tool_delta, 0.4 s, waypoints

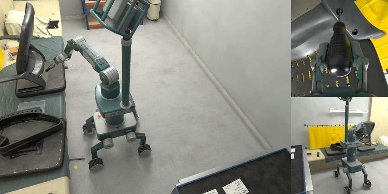R -777 1238 1385, -76 60 -26, 4 -36 -93, 31. Base. Camera 1569, 7 75 65, 100 -9 0

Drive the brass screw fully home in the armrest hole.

R501502503500499608469 B500500500
